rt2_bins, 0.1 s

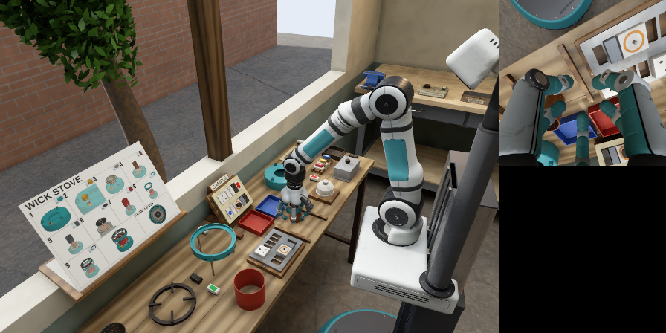R 427 -65 132, 1 -2 -100, 100 -4 1, 50, tips 0 -33 147, 31 -10 147, 20 27 147, -20 27 147, -31 -10 147. Base. Camera 134 960 1056, 35 -76 -54, -92 -39 -5

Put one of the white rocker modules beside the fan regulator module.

0 130 110 129 126 128 120 170 128 128 128 128 128 128 128 128 128 128 128 128 128 128 128 128 128 128
